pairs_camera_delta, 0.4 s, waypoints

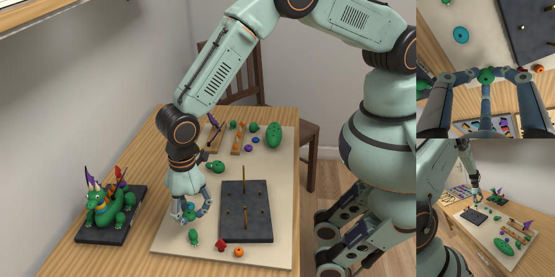R -47 183 846, 7 84 54, 50 44 -75, 28, tips 0 -21 146, 19 11 146, -19 12 146. Base. Camera 684, -8 -84 -54

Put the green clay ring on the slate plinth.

position x=+130 y=-34 z=-42 rotation rx=-0.4 ry=-5.1 rz=-3.9 grip=-15 thumb thumb_x=+0 thumb_y=+12 thumb_z=-6 index index_x=-15 index_y=-9 index_z=-8 middle middle_x=+15 middle_y=-10 middle_z=-8 | base forward=+0 left=+0 turn_left=+0.0
